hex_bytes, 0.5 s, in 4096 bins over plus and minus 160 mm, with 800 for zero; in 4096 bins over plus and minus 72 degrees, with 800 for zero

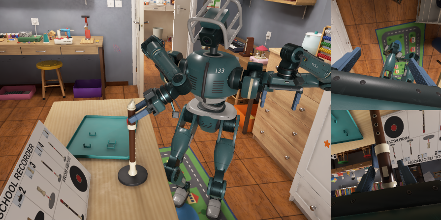R -101 438 814, -82 55 -13, 16 0 -99, 52. L 461 425 915, 0 100 0, -99 0 13, 110. Base. Camera 718, 2 45 89, 100 -4 0

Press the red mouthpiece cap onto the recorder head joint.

87E6DB5D78138B17FE866800800800800800800000800800800
